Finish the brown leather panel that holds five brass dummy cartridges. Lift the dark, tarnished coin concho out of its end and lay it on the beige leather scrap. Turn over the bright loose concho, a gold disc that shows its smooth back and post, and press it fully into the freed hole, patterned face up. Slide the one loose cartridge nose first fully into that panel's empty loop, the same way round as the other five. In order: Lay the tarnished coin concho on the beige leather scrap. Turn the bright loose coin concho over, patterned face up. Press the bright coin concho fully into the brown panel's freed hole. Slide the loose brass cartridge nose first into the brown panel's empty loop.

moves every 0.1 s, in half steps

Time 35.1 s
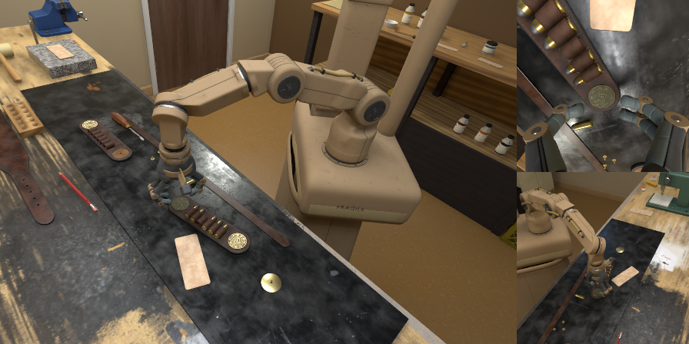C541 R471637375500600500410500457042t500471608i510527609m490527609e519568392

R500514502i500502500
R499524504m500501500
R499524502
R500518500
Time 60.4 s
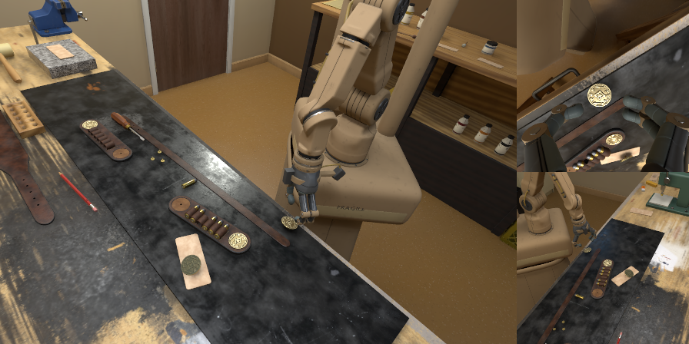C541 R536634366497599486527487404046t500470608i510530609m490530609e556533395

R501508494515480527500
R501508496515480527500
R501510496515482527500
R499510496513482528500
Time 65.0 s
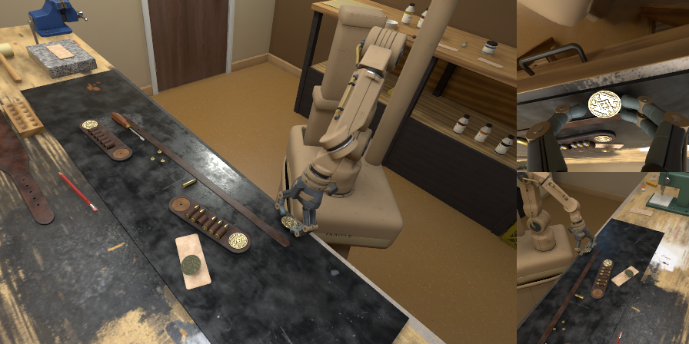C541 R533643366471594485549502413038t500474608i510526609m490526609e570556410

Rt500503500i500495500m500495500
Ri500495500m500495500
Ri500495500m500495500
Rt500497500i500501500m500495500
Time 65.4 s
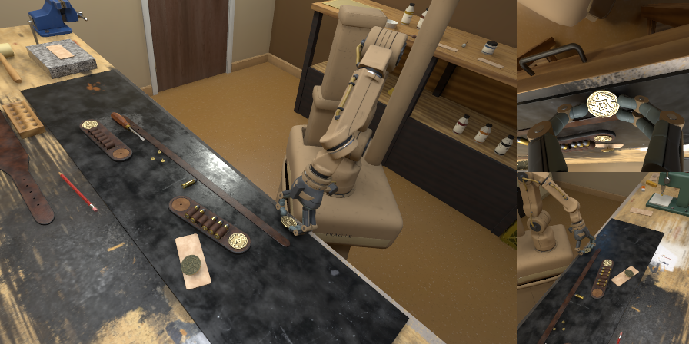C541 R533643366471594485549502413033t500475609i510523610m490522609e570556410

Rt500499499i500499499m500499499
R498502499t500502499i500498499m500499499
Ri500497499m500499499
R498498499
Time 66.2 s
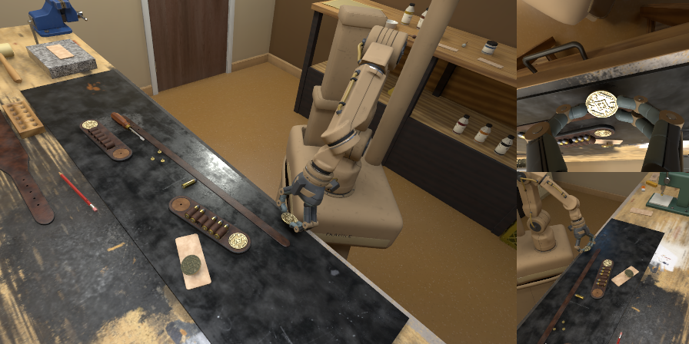C541 R533640366471594485549502413033t500474608i510522609m490521609e572556412

hold
hold
hold
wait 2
R496500499
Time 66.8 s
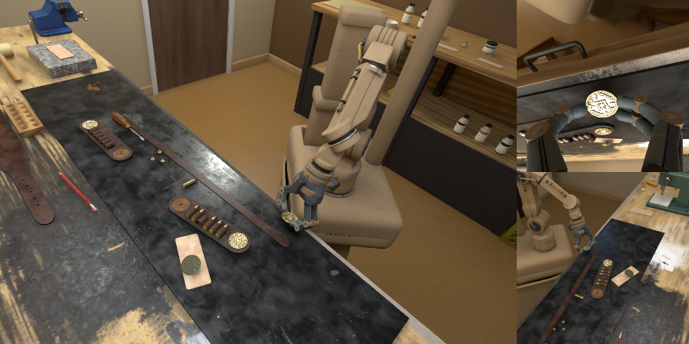C541 R533639366471594485549502413033t500475608i510522609m490521609e572556412

hold
hold
hold
R498498499
R498486499e500484500
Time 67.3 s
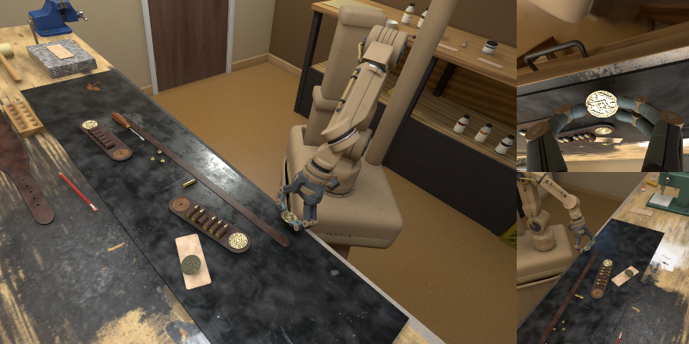C541 R533639366471594485549502413033t500475608i510522609m490521609e572556412

R500470498e500466498
R500458498e500456500
R498448499e503458505
R498450499e503460505
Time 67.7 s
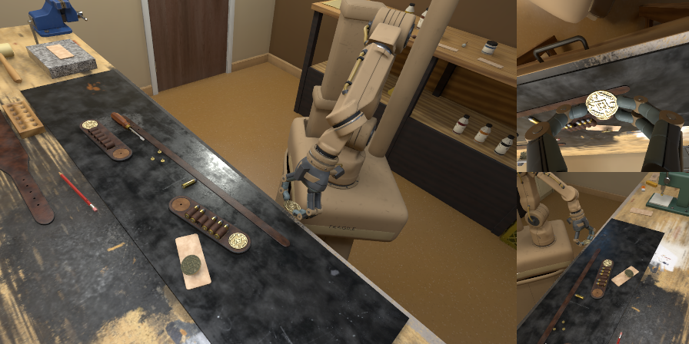C541 R533628366471594485549502413033t500475608i510522609m490521609e572548413

R498460499e500460500
R498462499e500460498
R498460499e500460500
R497460497e500460500
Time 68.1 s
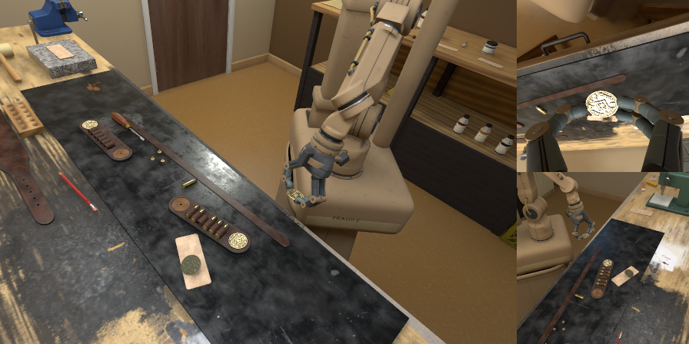C541 R533619366471594485549502413033t500475608i510522609m490521609e572539413

R497466497e499460496
R498478499e496462493
Re497478495
hold
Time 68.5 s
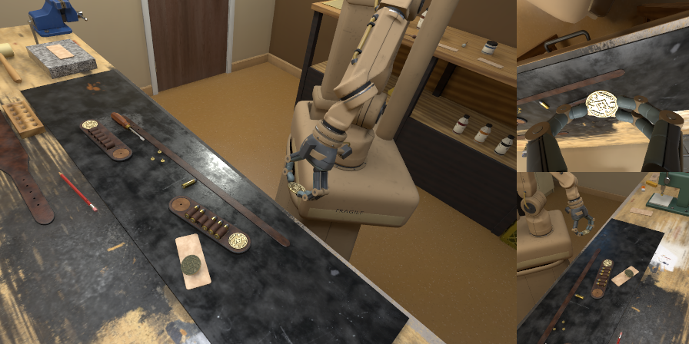C541 R533616366471594485549502413033t500475608i510522609m490521609e572532412

R500500498
hold
hold
R485502499499512496500
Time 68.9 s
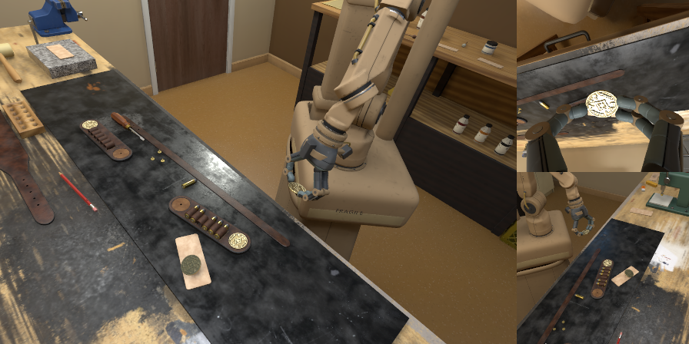C541 R532616366471595486548502412033t500475608i510522609m490521609e572532412

R469504501498526492500
R456508504500530490500
R446510506500532490500
R436512507500534490500
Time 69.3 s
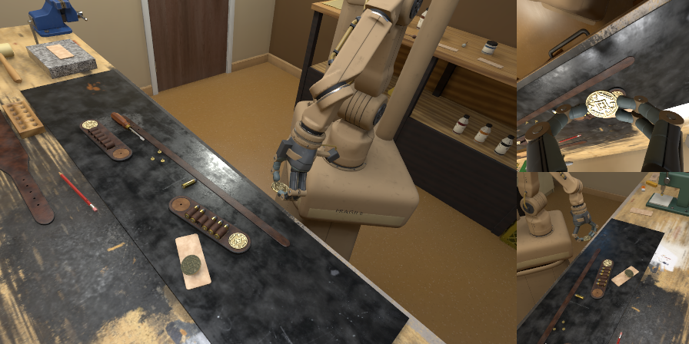C541 R523618368476597491526498404033t500475608i510522609m490521609e567532406

R428514506500534490500t500505498i500497500m500497500
R420516508500534490500
R414518512498534490500i500496499
R411518512498534492500m500496499
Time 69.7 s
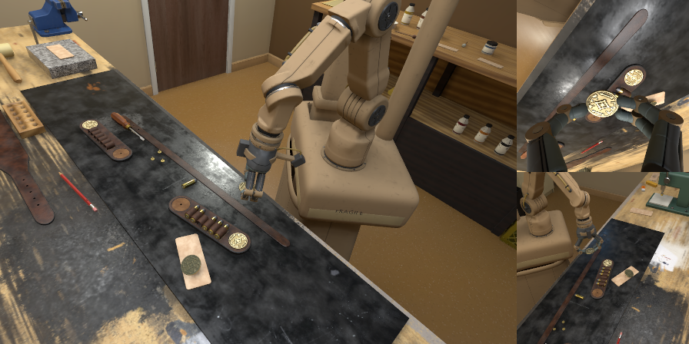C541 R508621370482598495504496400033t500475608i510522610m490521610e554536398

R410518511500534492500
R412520510500534492500
R414522510500534492500
R420520510500534492500
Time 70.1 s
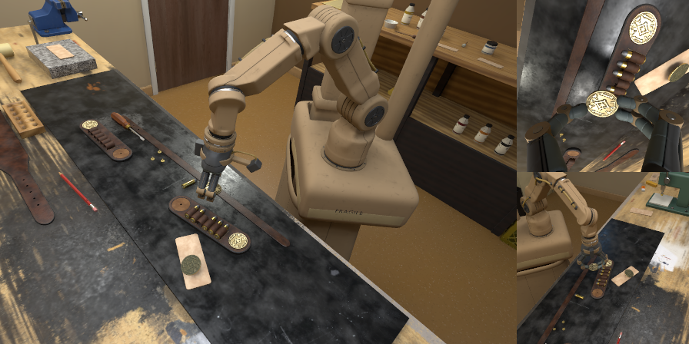C541 R489625372489599499478496403033t500475608i510522609m490521610e538546394

R426520509500534492500
R434520507498534492500
R444518505498532492500
R458518504500530492500
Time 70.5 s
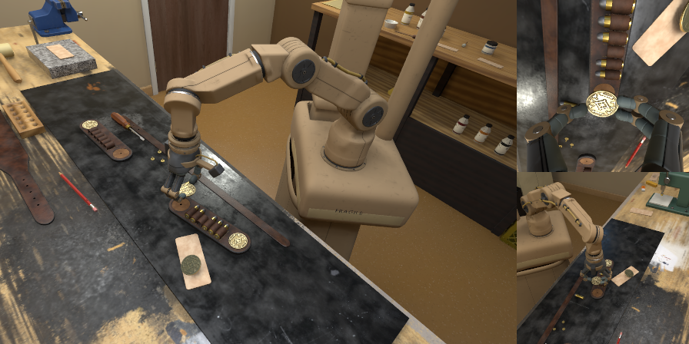C541 R473630375498600500451499413033t500475608i510522609m490521610e525560393

R470518503501526494500
R485510499500514498500
R496502499500504500500
hold
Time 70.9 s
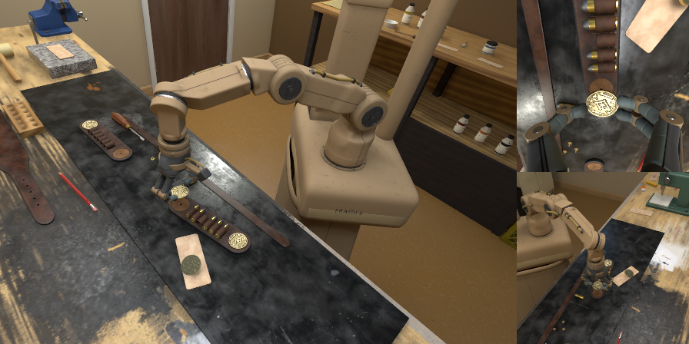C541 R471632375500600500443500418033t500475608i510522609m490521610e520569393

R500500498
hold
R501502498
R502516500507500503500
R500530500512500507500
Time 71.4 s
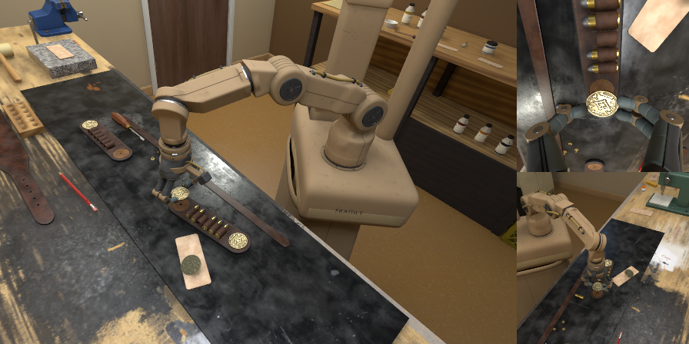C541 R471635375499600503443502418033t500475608i510522609m490521610e520569392

R500532498
R500528498502500501500
R500522500
R500514500
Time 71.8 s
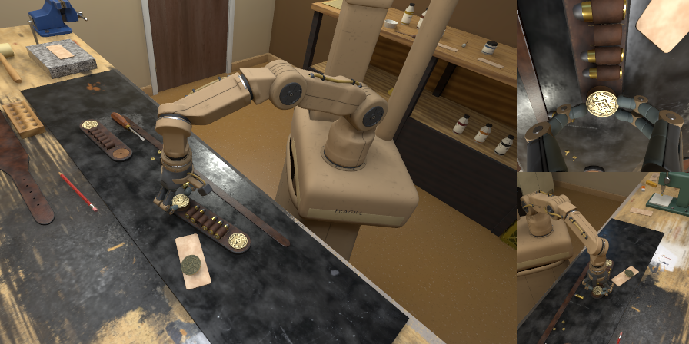C541 R471640375497600505443503418033t500475608i510522609m490521610e520571391

R502510500
R501508498
R500504498
R500504498
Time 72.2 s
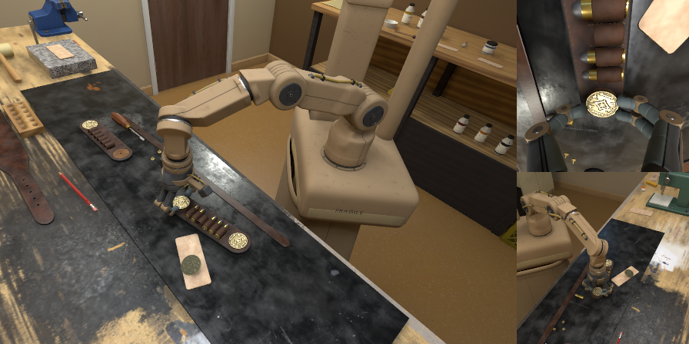C541 R471641375497600505443503418033t500475608i510522609m490521609e520571391

hold
hold
R502504500t500507497i500495499m500495498
R502502501
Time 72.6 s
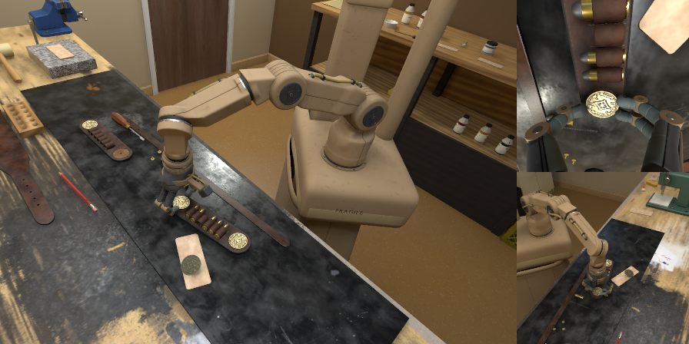C541 R471641375497600505443503418032t500475608i510522609m490521609e520571391

hold
R500502498
R499500496
R497500495
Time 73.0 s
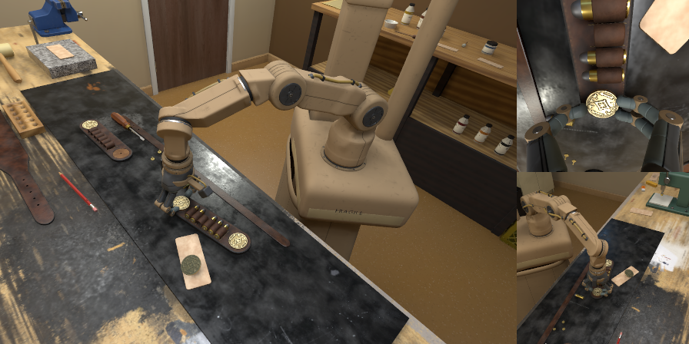C541 R471642375497600505443503418032t500475608i510522609m490521609e520571391

R497500495
R499500494
hold
hold
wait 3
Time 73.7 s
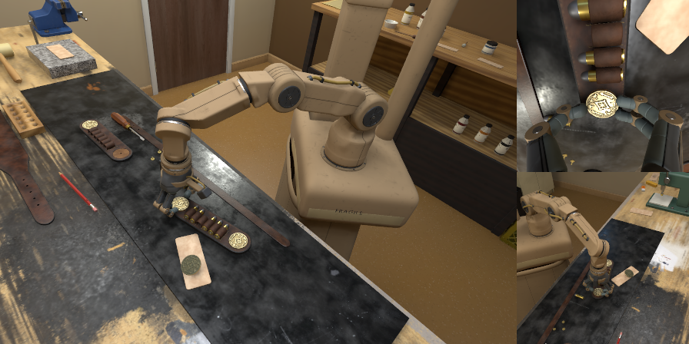C541 R470642375497600505443503418032t500475608i510522609m490521609e520572390

R501498498
hold
hold
hold
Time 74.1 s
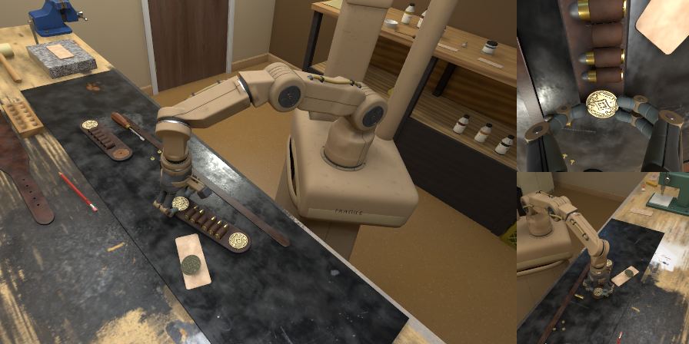C541 R470642375497600505443503418032t500475608i510522609m490521609e520572390

R502502500
hold
R502502500
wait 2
R501502498
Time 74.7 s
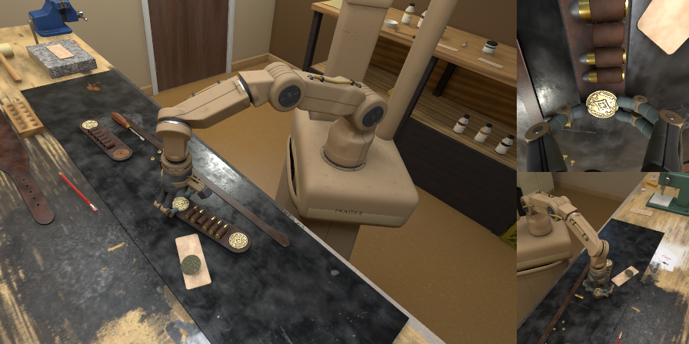C541 R470642375497600505443503418032t500475608i510522609m490521609e520572391

Rt500505498i500496499m500496499
R501502498t500502500i500499500m500499500
Rt500499500i500501500m500501500
Rt500498500
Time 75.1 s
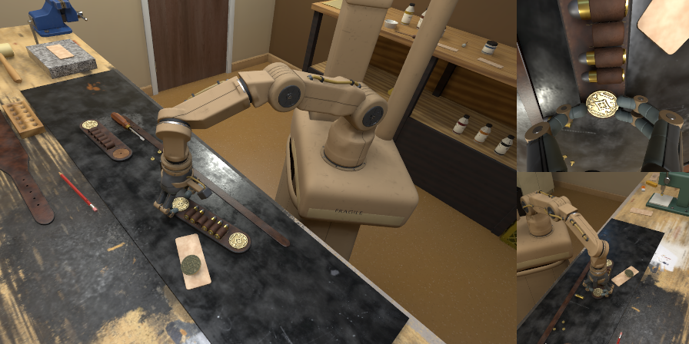C541 R470642375497600505443503418033t500475608i510522609m490521609e520572391

Rt500497500i500502500m500502500
Rt500497500i500503500m500503500
Rt500494500i500507500m500507499
Rt500497500i500508500m500506500
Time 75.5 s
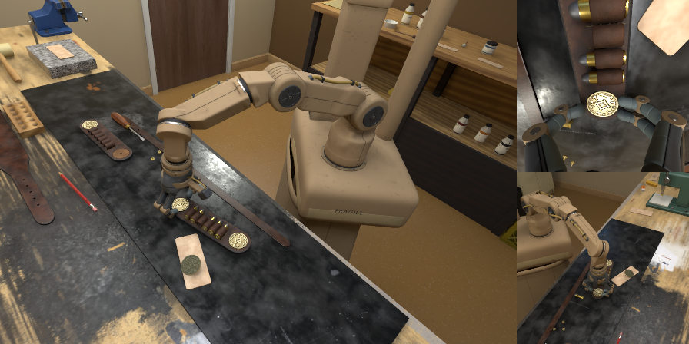C541 R471642375497600505443503418039t500471608i510525609m490524609e520572390

Ri500508500m500505500
hold
hold
R500494500495500497500
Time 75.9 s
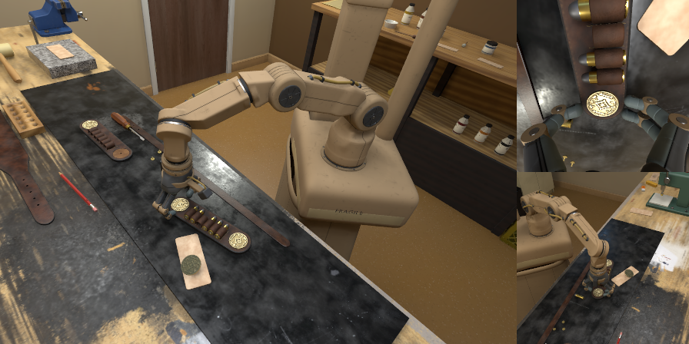C541 R471642375497600505443503418047t500469608i510531609m490529609e520572390

R500486500488500494500i500501501
R500488500491500496500i500498501
Ri500497500
hold
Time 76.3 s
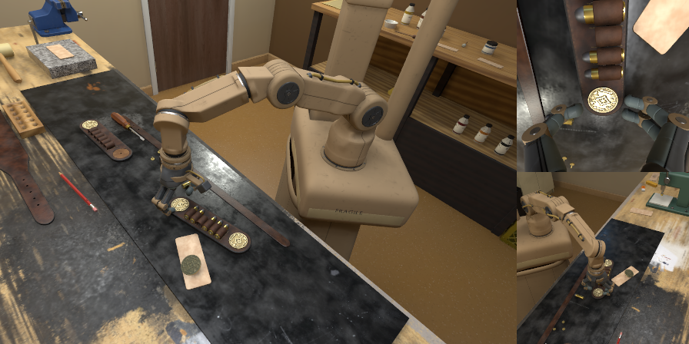C541 R471640375500600500443500418046t500469608i510530609m490529609e520571392

hold
Rt500507500i500495500m500494500
Rt500513500i500490500m500489500
Ri500488500m500488500
Rt500509500i500488500m500489500
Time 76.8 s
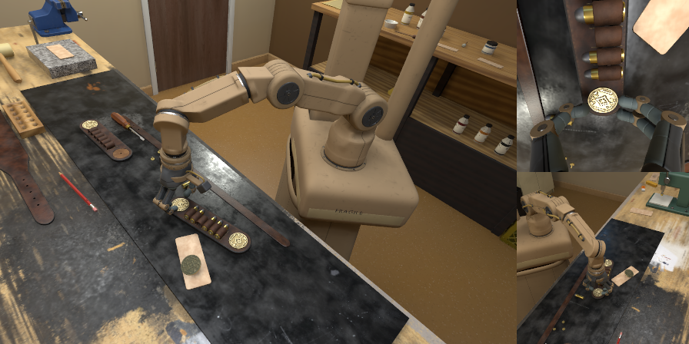C541 R471640375500600500443500418028t500479609i510522609m490521609e520571392

Rt500505500i500495500m500495500
Rt500504500i500495500m500496500
Rt500495499i500498499m500498499
Rt500501496i500492497m500492497
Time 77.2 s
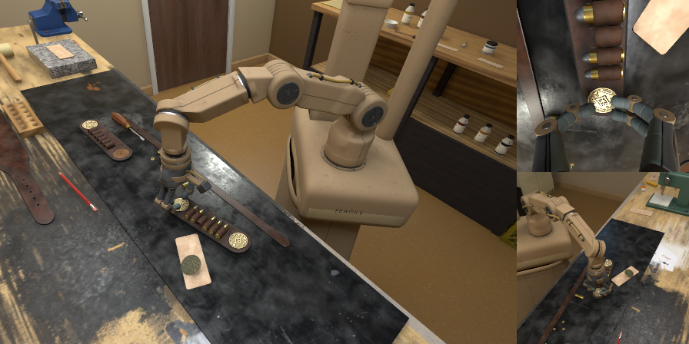C541 R471640375500600500443500418017t500484609i510516609m490515609e520571392

Rt500501500i500498500m500499500
Rt500505498i500497499m500497499
Rt500510497i500494498m500494498
Rt500501500i500500501m500501500
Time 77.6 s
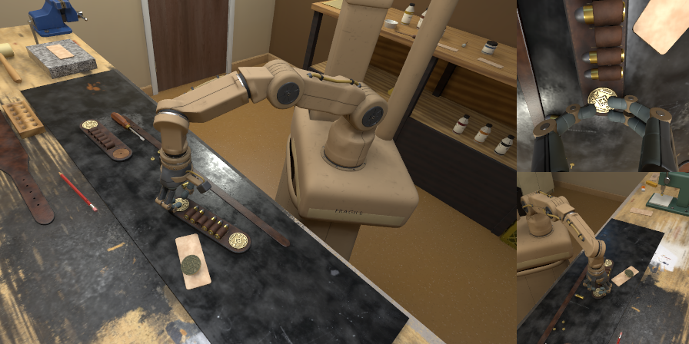C541 R471640375500600500443500418010t500487606i510511608m490511608e520571392

R500504498t500499502i500503502m500503502
R500510500m500505502
R500514500i500503501
R500516498
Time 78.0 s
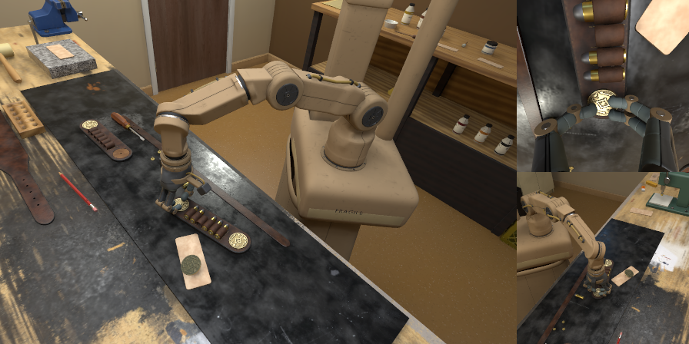C541 R471642375500600500443500418013t500486608i510513609m490513609e519572392

R500516498
R500520498t500499501
R500522498
Ri500501502m500501502
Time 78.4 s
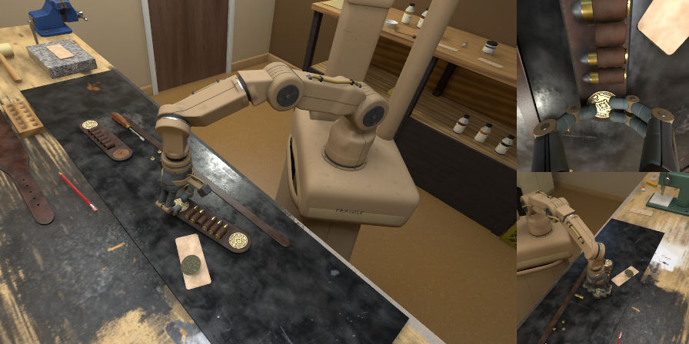C541 R471643375499600499443499418013t500486606i510513607m490513607e519573392

Rt500499503
R500520498t500500502i500501502m500501502
Rt500502501i500499501m500499501
Rt500505499i500497500m500497500
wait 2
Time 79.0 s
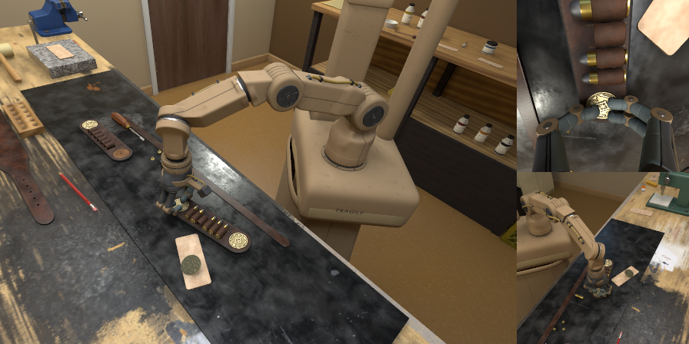C541 R471644375499600499443499418007t500490604i510511605m490511605e519573392

R501490504t500501502
R500466510501502498500t500499503
R499462513498514499500t500497502i500502502m500502502
R501472512496526499500t500493502i500505502m500505502
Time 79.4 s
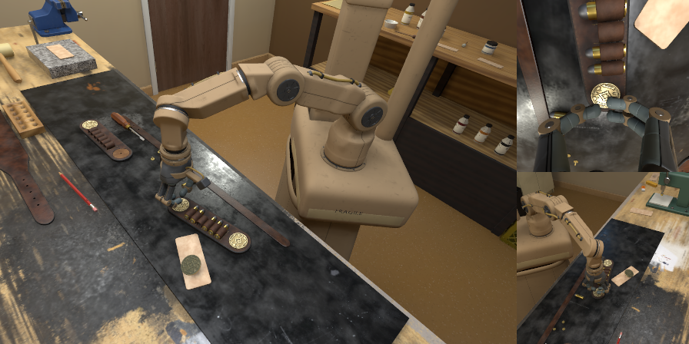C541 R470638377500600499439499420006t500490606i510511607m490511607e520569394

R502482510496534499500t500490502i500508502m500508502
R502488510496536499500
R502492510494536499500
R500492510494536499500
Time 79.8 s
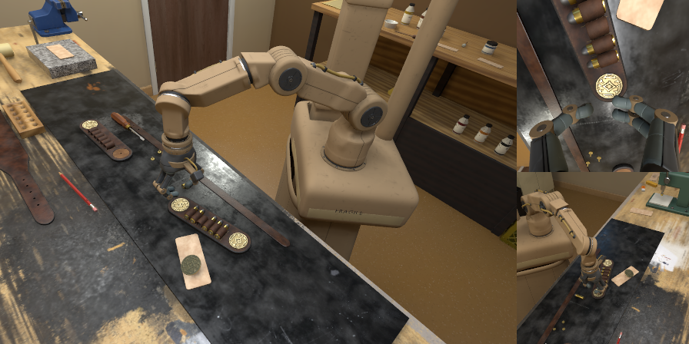C541 R471636379500600495423497436022t500482608i510517609m490517609e521566396

R500494510496538499500
R501496512496538499500
R503496512494536499500
R501496512494536501500
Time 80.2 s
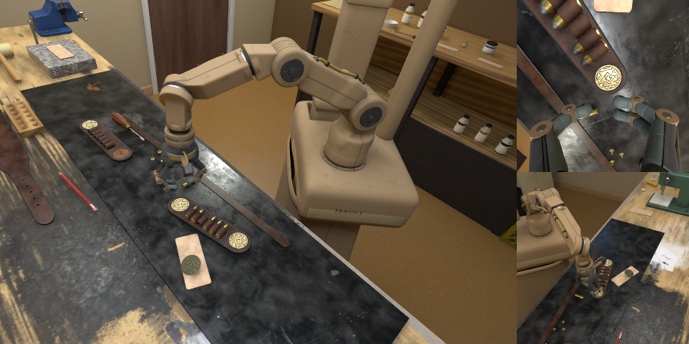C541 R471634382499600491408495461024t500480608i510518609m490518609e522562399

R501498512496536501500
R502500510496536499500
R500500510494536499500
R501500512494536499500
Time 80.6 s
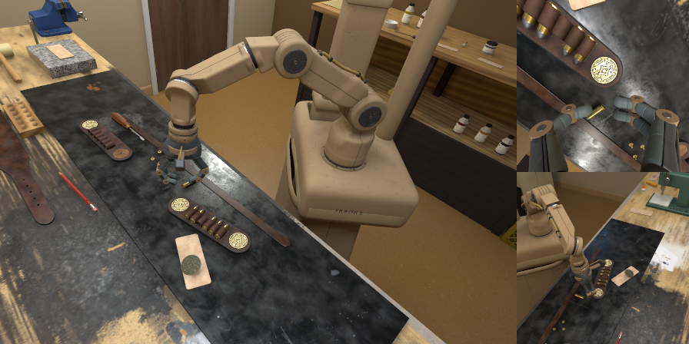C541 R471634384496599488401494488024t500480608i510518609m490518609e523559401

R503502512496536499500
R502504510496536499500
R500504510494536499500
R500504510494536499500
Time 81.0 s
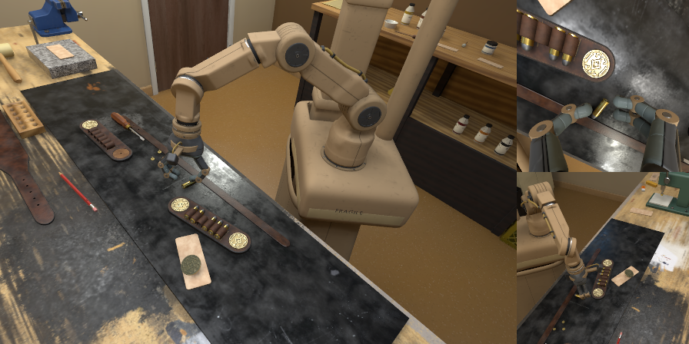C541 R471634388492598484402495519024t500480608i510518609m490518609e524557404

R502506508496536499500
R502506508496536499500
R502506508496536501500
R501506506496536501500
